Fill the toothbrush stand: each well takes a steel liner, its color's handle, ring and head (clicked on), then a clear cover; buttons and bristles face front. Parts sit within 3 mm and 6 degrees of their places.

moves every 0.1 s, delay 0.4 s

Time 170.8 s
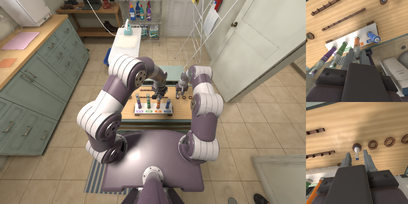C560 R560699386500600499600500501039e555589339 L511659355504600506584500446025e481555309 E500560

hold
hold
L499499499
hold
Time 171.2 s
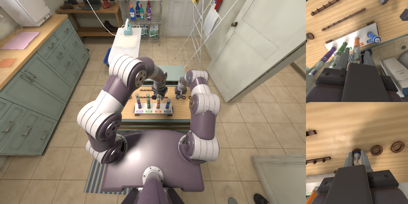C560 R560708386500600500600500500024e555598340 L511660355503600506584500446046e481555309 E500560

hold
R500492498 L499492499
R499481497 L499483499
R494466493 L498469499
R488454488 L494460501
R485448485 L478468508500496500500
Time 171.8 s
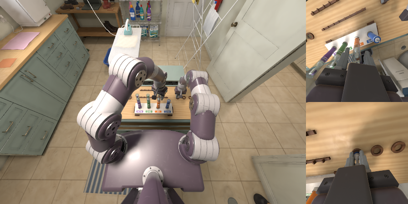C560 R560708385500600500600500501018e555598341 L511659355503600506584500446046e481555309 E500560

R484448483 L463481516500492500500
R484449484 L456494520500490500500
R484449484 L454503521501488500500
R483450482 L454511520502486500500
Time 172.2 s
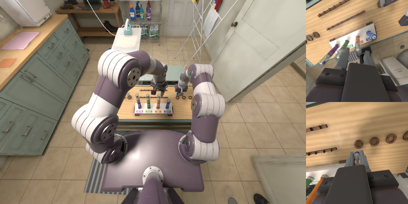C560 R557692382500600501600500500018e553585337 L509646356504600507584500446046e478549305 E500560

R480453478 L456517519502486501500
R474464470 L458523517502486501500
R468477464499500500500 L460527517502486500500
R467490464 L461529517502487500500
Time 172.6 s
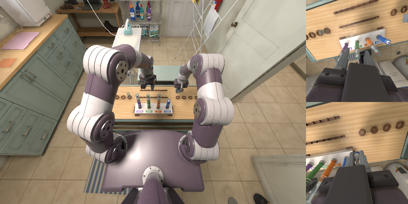C560 R551670375500600501600500500018e549566327 L490644365503600508592500461046e470547307 E500560

R470499468 L461529518502487500500
R481508478 L461529518502487500500
R491512489 L461529517502488501500
R496509496 L462529517502490501500
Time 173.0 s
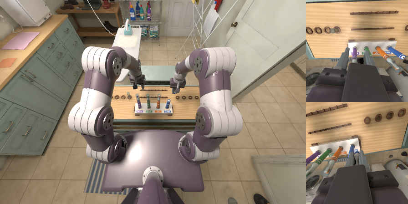C560 R539657362501600502600499500017e544552314 L472655373502600510598500481046e463552315 E500560

L463530516503491500500
R500499499 L468532513502493500500
L475534510502495500500
L485528505
